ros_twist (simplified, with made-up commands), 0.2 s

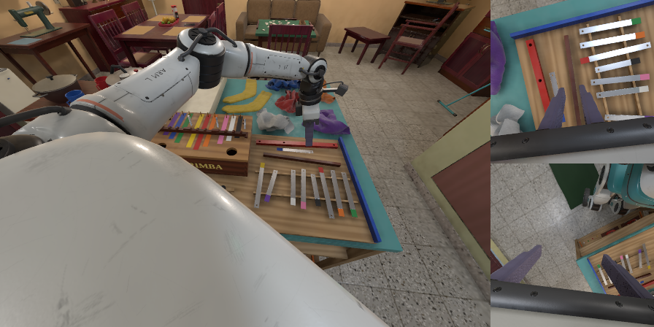R 303 -320 496, 0 0 -100, 0 100 0, 128. L 639 179 141, 13 -22 -97, -86 -52 0, 30. Base. Head 42 52. Camera 126 50 582, 46 41 -78, 67 -74 0

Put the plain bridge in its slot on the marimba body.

right_twist: {linear: {x: 0.000, y: 0.000, z: 0.000}, angular: {x: 0.00, y: 0.00, z: 0.00}}
right_gripper: {position: 0.128}
left_twist: {linear: {x: -0.002, y: -0.001, z: 0.000}, angular: {x: 0.00, y: 0.00, z: 0.00}}
left_gripper: {position: 0.030}
cmd_vel: {linear: {x: 0.000, y: 0.000}, angular: {z: 0.00}}
head: {pan: 0.00, tilt: 0.00}
